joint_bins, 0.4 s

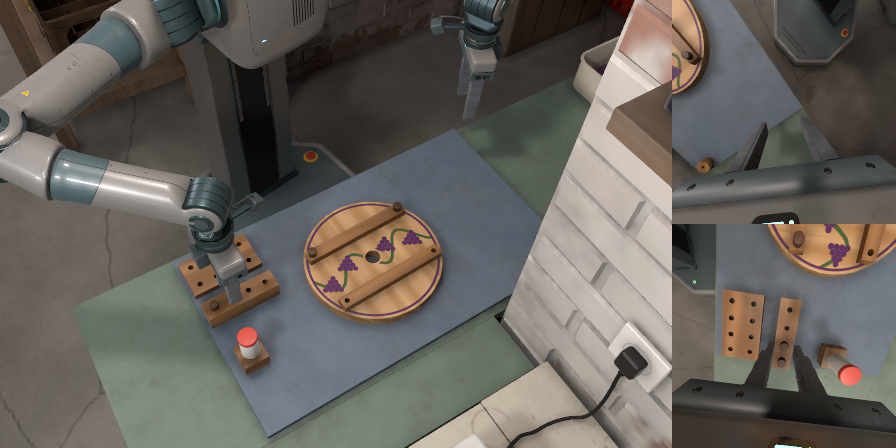R joints 113 72 -122 117 -88 78 -38, 491 -439 867, 0 0 -100, 99 -16 0, 35. L joints 108 45 -104 126 -81 81 -48, 485 198 934, 0 0 -100, -80 59 0, 61. Torso joints 632. Base. Camera 1108 -698 1966, -44 37 -81, 65 76 -1

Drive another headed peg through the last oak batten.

123 127 126 127 124 123 128 69 128 128 128 128 128 128 128 121 128 128 128 128
